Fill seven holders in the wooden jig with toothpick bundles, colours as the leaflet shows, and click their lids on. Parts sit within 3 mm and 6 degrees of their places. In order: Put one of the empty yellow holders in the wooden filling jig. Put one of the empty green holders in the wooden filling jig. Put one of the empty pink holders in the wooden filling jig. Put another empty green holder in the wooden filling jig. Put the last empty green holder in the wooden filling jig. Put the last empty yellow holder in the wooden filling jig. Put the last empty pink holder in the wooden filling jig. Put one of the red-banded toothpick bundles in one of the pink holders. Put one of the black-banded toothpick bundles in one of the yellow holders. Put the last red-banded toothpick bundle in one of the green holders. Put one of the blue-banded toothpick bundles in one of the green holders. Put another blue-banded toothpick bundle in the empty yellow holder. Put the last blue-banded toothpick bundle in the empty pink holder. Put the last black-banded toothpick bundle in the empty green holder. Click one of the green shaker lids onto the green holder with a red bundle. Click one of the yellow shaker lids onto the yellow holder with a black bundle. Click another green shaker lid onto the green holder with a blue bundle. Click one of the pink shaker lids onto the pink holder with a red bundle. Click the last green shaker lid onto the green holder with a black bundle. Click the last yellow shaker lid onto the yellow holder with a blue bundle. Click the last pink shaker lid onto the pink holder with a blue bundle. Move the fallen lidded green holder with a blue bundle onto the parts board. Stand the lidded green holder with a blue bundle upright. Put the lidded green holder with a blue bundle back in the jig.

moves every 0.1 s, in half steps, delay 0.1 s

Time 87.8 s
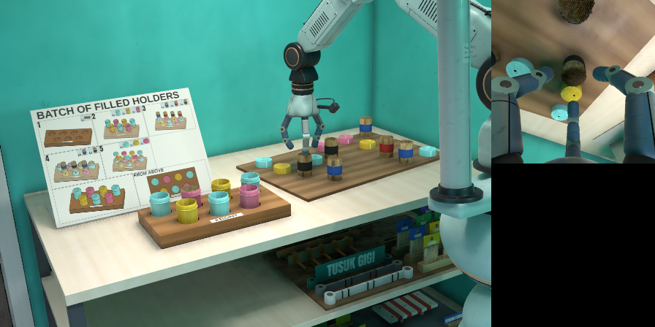C519 R532628645500600500415500447054t500466647i530518647m469518647e577511595

R501518498t500506500i495497500m504497500
R500510500t500506500m504498500
R500504500t500506500i495497500m505498500
Rt500506500i495497500m505498500
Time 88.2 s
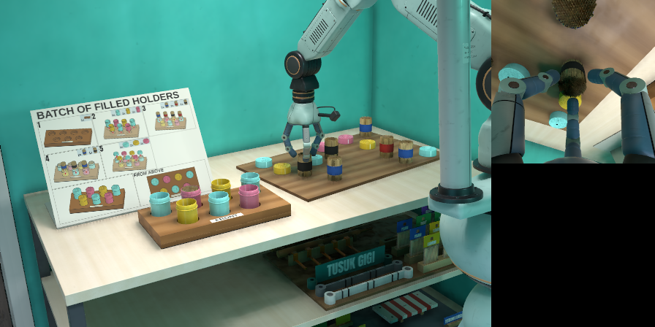C519 R532632645500600500415500447041t500473647i525514647m474515647e576512596

Rt500503500i495497500m504497500
Rt500504498i496498498m504497498
Rt500508496i490494495m510494495
Rt500513494i484491492m516491492
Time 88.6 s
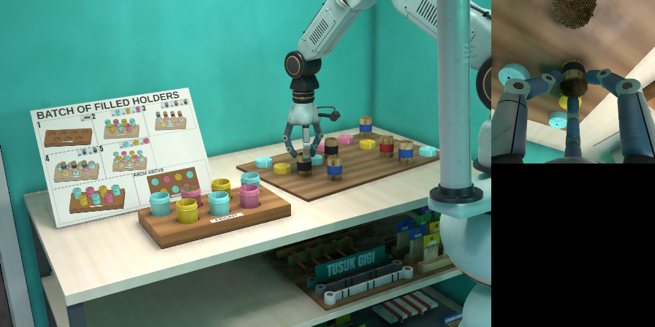C519 R532632645500600500415500447037t500475647i523513647m476514647e576512596

R500498500t500514494i483490492m517491492
R500486500m516491493
R500468500t500513495
R500440500
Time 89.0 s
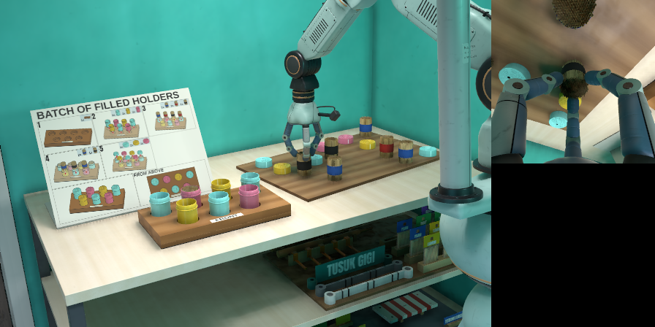C519 R532630645500600500415500447035t500477646i523513646m477513646e577510595

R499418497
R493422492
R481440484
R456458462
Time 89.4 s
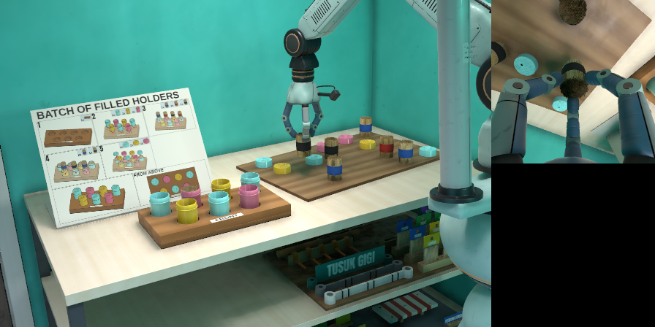C519 R531614644500600500415500447035t500477646i523513646m477513646e580502590

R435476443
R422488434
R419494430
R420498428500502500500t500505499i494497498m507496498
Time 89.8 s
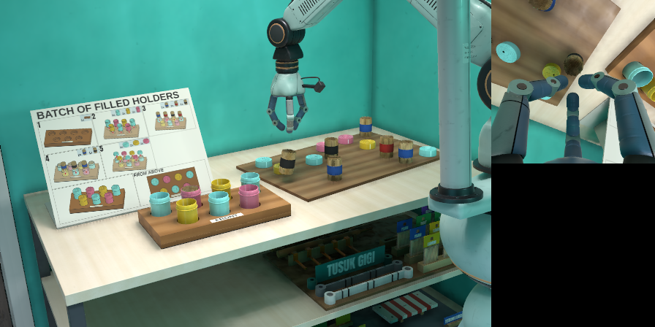C519 R517609632500600500415500447006t500488642i509505640m490506640e573501583

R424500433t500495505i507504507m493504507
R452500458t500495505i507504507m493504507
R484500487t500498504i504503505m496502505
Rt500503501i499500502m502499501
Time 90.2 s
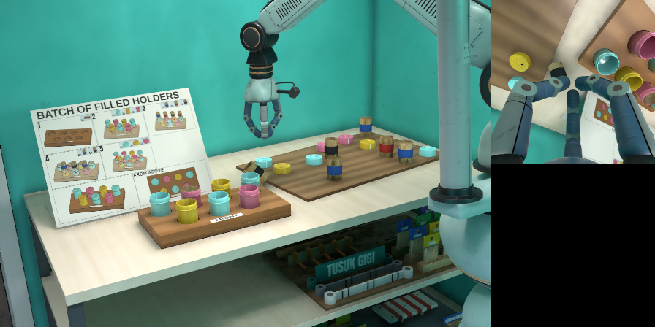C519 R504609620501600501415501448014t500485646i513507645m486508646e568503579

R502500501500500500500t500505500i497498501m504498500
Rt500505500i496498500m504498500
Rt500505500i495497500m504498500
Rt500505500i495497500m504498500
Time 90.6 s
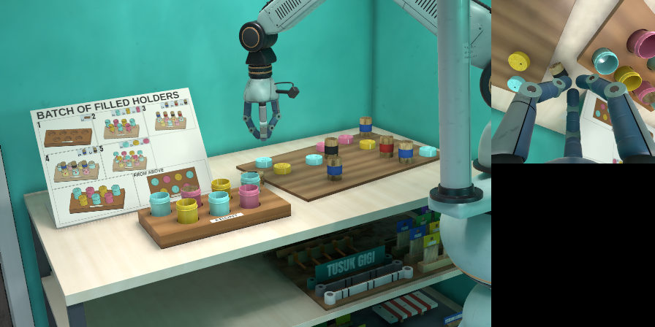C519 R504609620501600501415501448006t500491647i510506647m490506647e568503579

Rt500504498i500499500m500501500
Rt500514491i504502500m496502500
Rt500514491m496502500
Rt500514491i504502500m496502500
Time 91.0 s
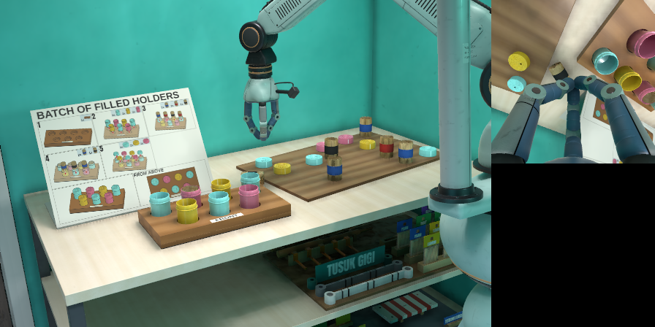C519 R504609620501600501415501448002t500499643i510507647m489507647e568503579

Rt500513490i504501500m496502500
Rt500512489i504502499m496502499
Rt500511489
Rt500510488i504502500m496502500
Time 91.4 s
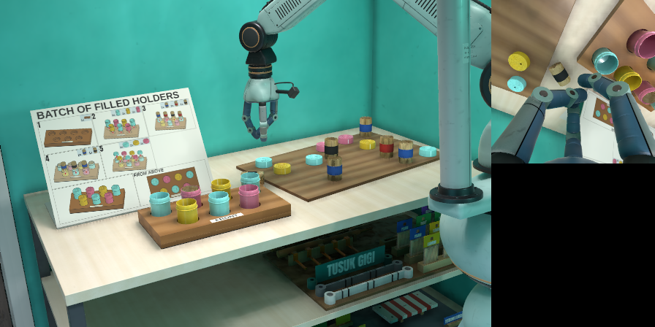C519 R504609620501600501415501448018t500516630i515509647m485509646e568503579

Rt500507491i504502500m495503501
Ri504502500m494503501
Rt500502497i504503500m494503501
Rt500502497i505503501m494503501
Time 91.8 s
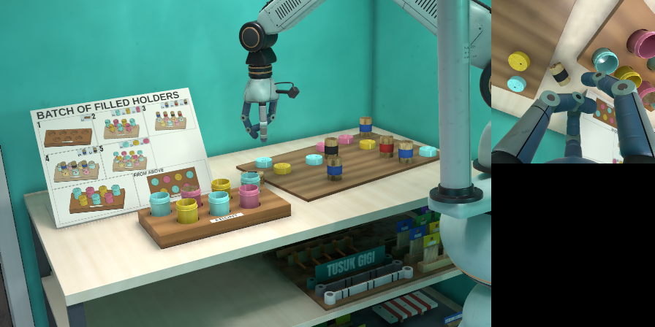C519 R504609620501600501415501448031t500525620i519511647m479512647e568503579

Rt500502496i505503500m495503500
Rt500502494i507504500m493504500
R498506508497508505500t500501493i507504500m493504500
R500514518495518511500t500501493i508505501m492504500
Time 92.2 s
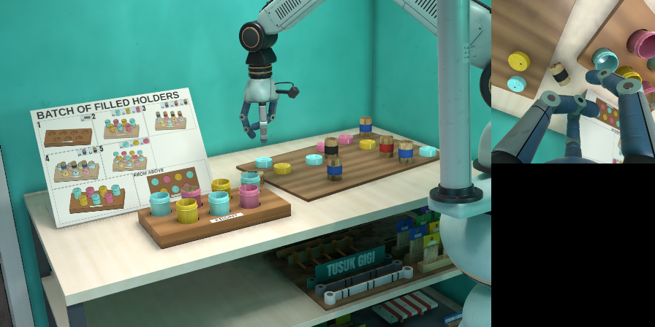C519 R504609620500600500414500448044t500527613i526515647m472516647e568504579

R502518523493524514500t500501492i508505500m492504500
R501520525493526514500t500501493i508505500m492505500
R499520524493526514500i508504500m492505500
R499518524495526515500i508504500m492505500
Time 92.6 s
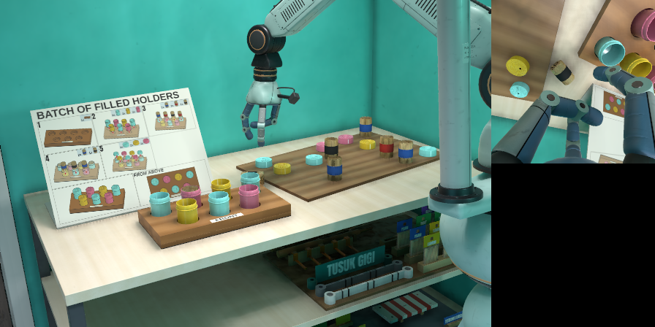C519 R504613625490599496407489465059t500528604i535521647m463522648e570505584

R501518525496526516500t500500499i508504499m493504499
R502520523496526516500i507504499
R500520522497526514500
R500520522499526515500
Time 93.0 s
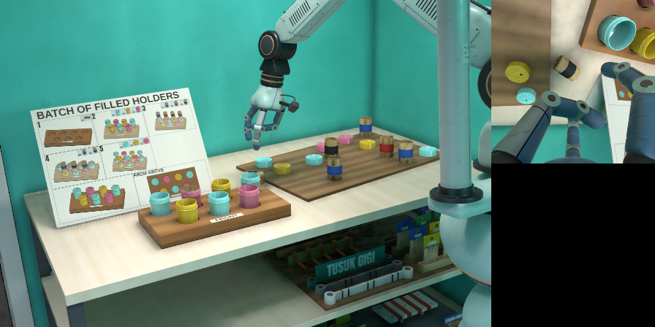C519 R503617630478597496404478484072t500529602i544525647m455526647e572506587

R498518521499526515500
R499516520500522513500
R500512513499516511500
R500508509501510507500
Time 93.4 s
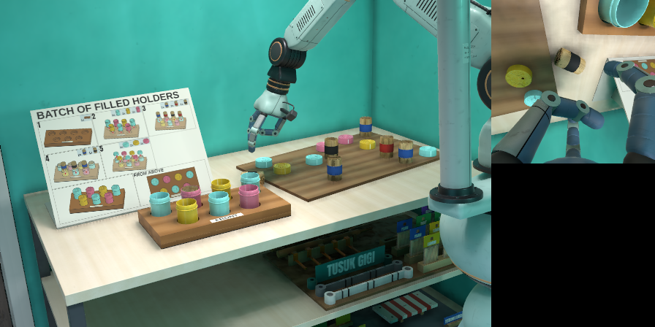C519 R503621635468595500405468501073t500528602i545526647m455526647e573507589

hold
hold
hold
hold
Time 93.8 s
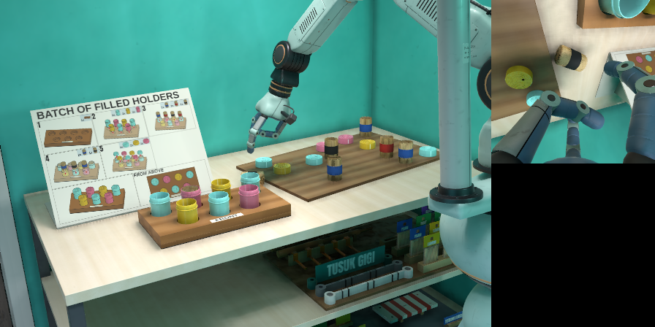C519 R503621636466594502406466504073t500529602i545526647m455526647e573507589

R500526500
R501554498
R501564498
R501562498
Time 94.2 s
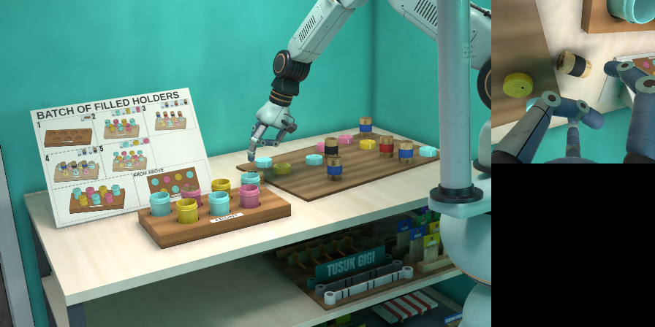C519 R503631636466594502406466504073t500528602i545526647m454526647e571512591

R503556499
R502546501500498500500
R500532500
R500522500
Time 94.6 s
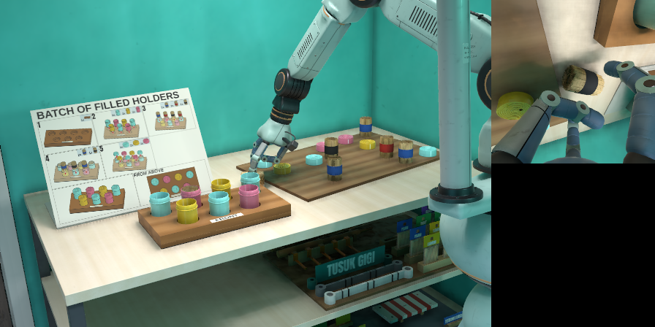C519 R503641635466594501406466503073t500528602i545526647m454526647e568518594

R500508500
hold
hold
R501502498
R501508498
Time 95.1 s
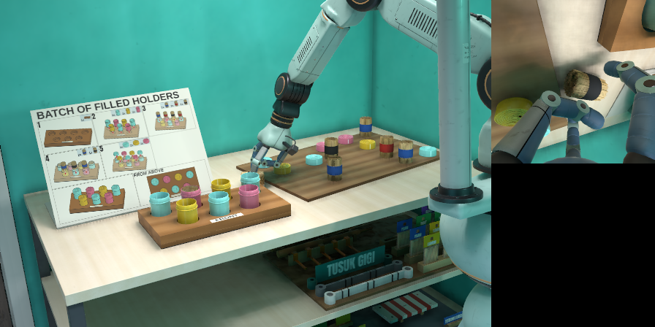C519 R503642635466594501406466503073t500529602i545526647m454526647e568519594

R500510500
R500508500
R500506500
hold
